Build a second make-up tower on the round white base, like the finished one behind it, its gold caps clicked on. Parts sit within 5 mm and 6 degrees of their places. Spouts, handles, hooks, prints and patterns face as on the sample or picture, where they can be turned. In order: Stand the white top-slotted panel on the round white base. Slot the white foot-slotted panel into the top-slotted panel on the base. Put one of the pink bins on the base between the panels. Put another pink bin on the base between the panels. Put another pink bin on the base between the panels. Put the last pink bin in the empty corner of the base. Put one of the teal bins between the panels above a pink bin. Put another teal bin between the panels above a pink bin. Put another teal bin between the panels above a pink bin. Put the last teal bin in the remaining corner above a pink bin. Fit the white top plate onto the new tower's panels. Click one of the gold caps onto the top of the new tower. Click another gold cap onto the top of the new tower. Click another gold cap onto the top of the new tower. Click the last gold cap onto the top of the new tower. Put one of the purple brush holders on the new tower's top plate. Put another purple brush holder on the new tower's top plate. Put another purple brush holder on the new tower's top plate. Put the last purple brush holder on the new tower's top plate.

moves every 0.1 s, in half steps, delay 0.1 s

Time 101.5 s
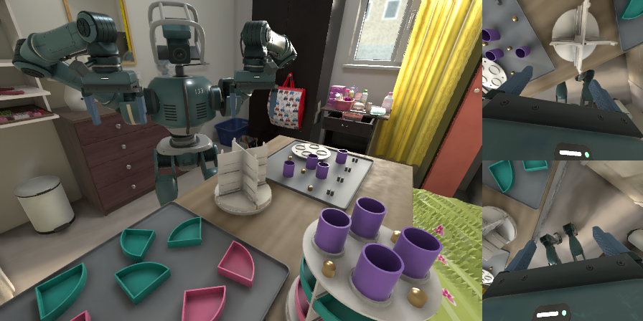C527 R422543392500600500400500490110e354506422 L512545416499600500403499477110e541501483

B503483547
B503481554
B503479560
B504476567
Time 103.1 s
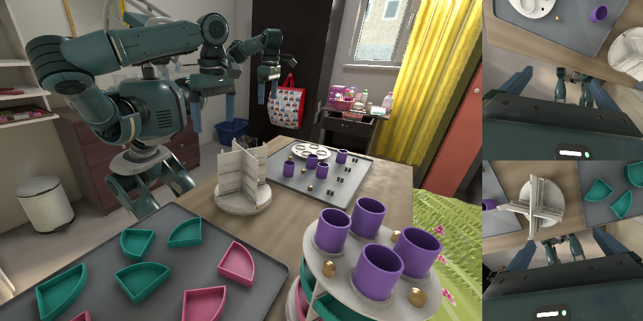C527 R486543391500600500441500419110e418506361 L529545474499600499452499412110e499501540

B503480557
B503482550
B502485543
B502488534
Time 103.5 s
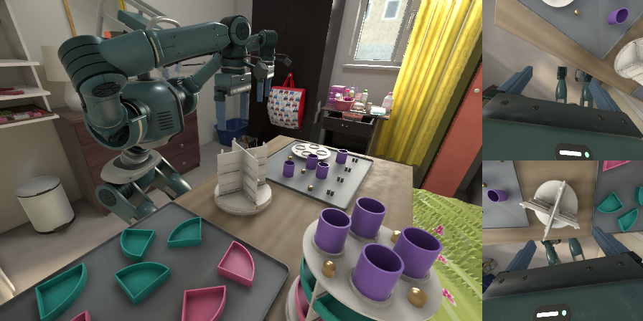C527 R498543397500600500455500411110e436506356 L526545486499600499467499406110e485501547

B501491525
B501494516
B500497508
hold
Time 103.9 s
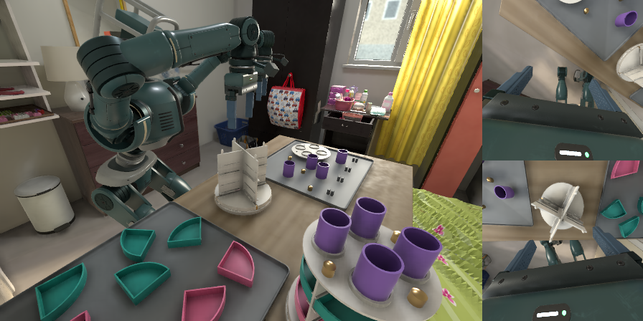C527 R502543400500600500461500408110e445506355 L524544490500600499474499404110e478501549

hold
hold
hold
R495506482500506500460
R490514463500512500460
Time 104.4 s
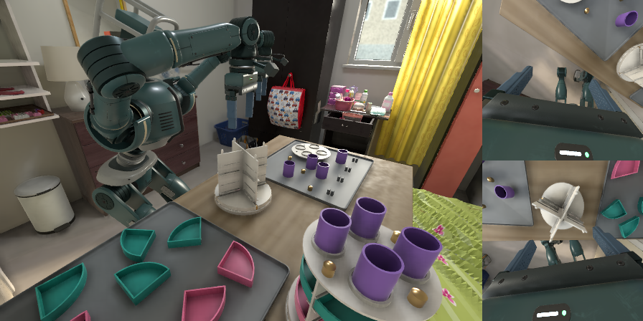C527 R502543401500600500462500408110e445506355 L524545491500600499474499404110e478501549

R483524437500514500460
R479532416500516500460
R478536403500518500460e448538451
R478538399500518500460e446538454
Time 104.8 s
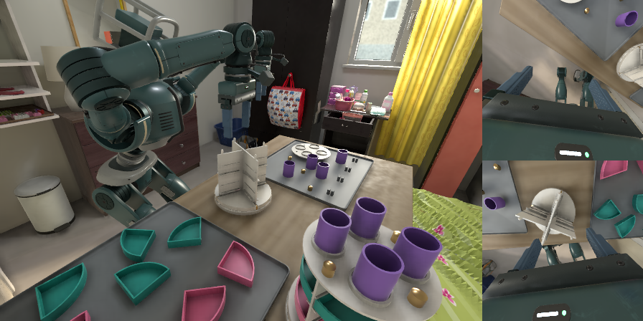C527 R499548388500600500452500412083e439512347 L524545491499600499474499404110e478501549

R476536400500518500460
R474538399499518502460
R472540398499520502467
R474538399500522500500
